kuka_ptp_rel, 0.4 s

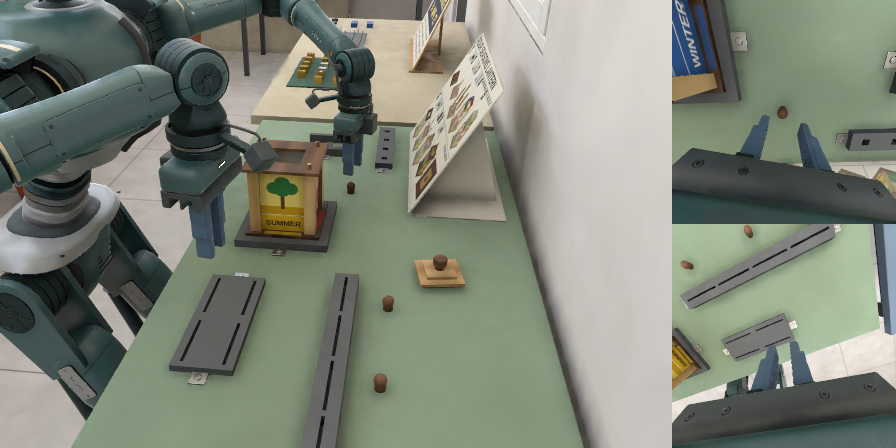R joints 122 78 -104 122 -75 101 55, 345 -334 215, 0 0 -100, -18 -98 0, 18. L joints 103 45 -116 100 -83 73 36, 471 228 65, 0 0 -100, 26 97 0, 40. Torso joints 404. Base. Camera 564 -963 621, -9 86 -51, 99 11 1

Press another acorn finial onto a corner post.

L: PTP_REL {A1 -1.94, A2 -0.52, A3 -0.53, A4 -0.20, A5 -1.52, A6 -1.79, A7 0.72}
